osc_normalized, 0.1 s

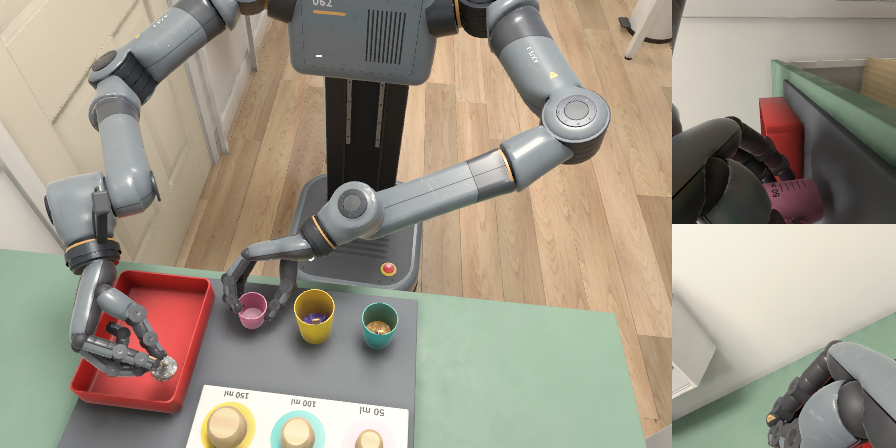R 769 -165 163, 28 85 -45, 93 -35 -8, 0, tips 16 40 123, 24 52 125, 6 51 124, -14 43 56. L 624 -89 52, 78 -20 -60, 16 98 -11, 34, tips 18 -21 123, 26 -71 125, 6 -73 125, -14 -63 121. Camera 976 99 752, -60 -10 -79, -17 99 0

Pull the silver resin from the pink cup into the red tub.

[0.032, -0.042, -0.098, -0.001, -0.099, -0.016, 1.00, 0.000, 0.000, 0.000, 0.000, 0.000, 0.000, 0.000, 0.000, 0.000, 0.000, 0.000, 0.000, 0.005, 0.006, -0.021, 0.013, -0.009, -0.004, 0.61, 0.000, 0.000, 0.000, 0.000, 0.000, 0.000, 0.000, 0.000, 0.000, 0.000, 0.000, 0.000]
